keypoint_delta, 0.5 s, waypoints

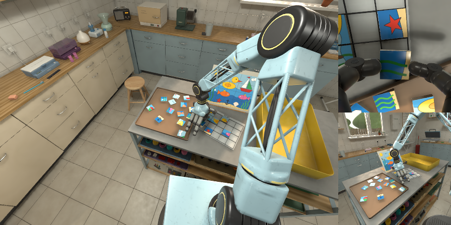R 226 794 550, 14 97 -20, -71 -5 -70, 41, tips 0 -33 158, 30 115 165, 0 32 160, -30 120 161. Base. Camera 844, 0 78 63, 100 0 0

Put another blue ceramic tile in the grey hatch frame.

R503519485493498500525500512t500502499i500500500m500497499r500501500 B500500500
